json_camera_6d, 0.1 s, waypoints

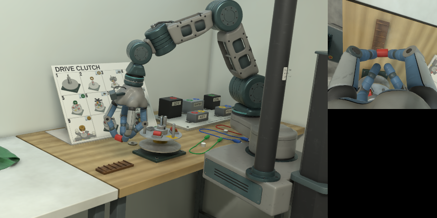R -125 77 1331, -19 95 23, -24 -27 93, 27, tips 0 -28 157, 29 0 157, 0 18 154, -19 0 154. Base. Camera 1315, 7 -97 -23
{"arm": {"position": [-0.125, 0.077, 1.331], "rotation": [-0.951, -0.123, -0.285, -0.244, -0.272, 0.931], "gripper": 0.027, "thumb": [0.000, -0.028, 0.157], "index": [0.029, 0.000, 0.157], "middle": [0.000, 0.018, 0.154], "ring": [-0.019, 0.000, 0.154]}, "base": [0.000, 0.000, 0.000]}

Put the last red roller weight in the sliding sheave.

{"arm": {"position": [-0.115, 0.038, 1.353], "rotation": [-0.829, -0.132, -0.544, -0.461, -0.389, 0.797], "gripper": 0.013, "thumb": [0.000, -0.024, 0.155], "index": [0.020, 0.000, 0.154], "middle": [0.000, 0.019, 0.154], "ring": [-0.019, 0.000, 0.154]}, "base": [0.000, 0.000, 0.000]}
